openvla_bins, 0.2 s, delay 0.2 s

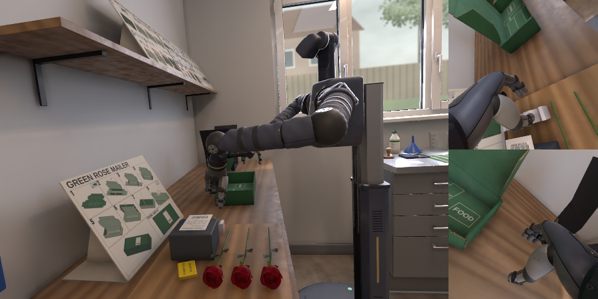R 169 76 1608, 0 99 14, -99 -2 14, 80, tips 15 -1 124, 21 94 125, 4 94 125, -12 94 122, -28 95 107. L -13 181 894, -3 100 -4, 3 -4 -100, 44, tips 15 -17 124, 23 -76 125, 6 -76 126, -10 -40 67, -21 -39 60. Base. Camera 393, -8 -99 -13

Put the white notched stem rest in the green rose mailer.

128 128 128 128 128 128 212 128 128 128 128 128 128 128 128 128 128 128 128 128 128 128 127 130 125 126 138 130 117 128 128 128 128 128 128 128 128 128 128 128 128 128 128 128 128 128 128
